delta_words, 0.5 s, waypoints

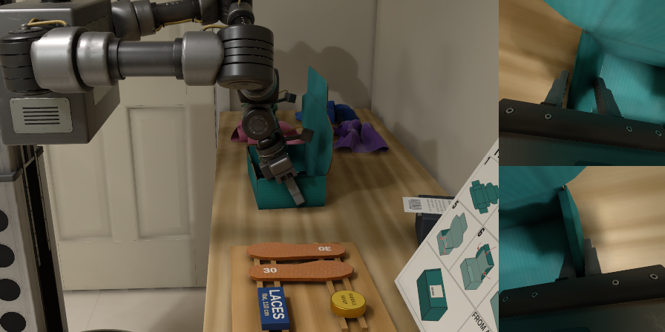R 106 512 1203, 44 90 4, 9 0 -100, 9. L 84 489 1431, 40 91 3, 11 -1 -99, 40. Base. Camera 538, 0 34 94, 100 1 0

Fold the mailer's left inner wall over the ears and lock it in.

R right 2 down 3 away 1 tipright 2 close 9 L down 19 away 5 tipaway 1 tipright 2 close 20 B500500500
